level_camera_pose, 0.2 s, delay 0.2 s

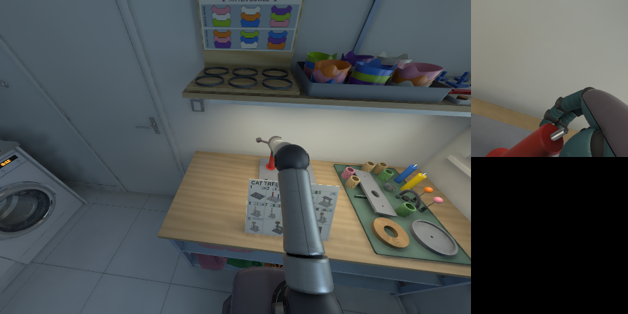R 255 700 774, 6 99 12, 43 -13 89, 28, tips 12 26 124, 24 69 125, 6 68 124, -10 43 56, -22 42 51. Base. Camera 862, 0 69 73, 100 0 0
R564675444506599512543487589028t500500500i500500500m500500500r500500500l500500500 B500500500

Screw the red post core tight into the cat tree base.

R563675444506599512545486588045t501489500i500509500m500509500r500498503l500499502
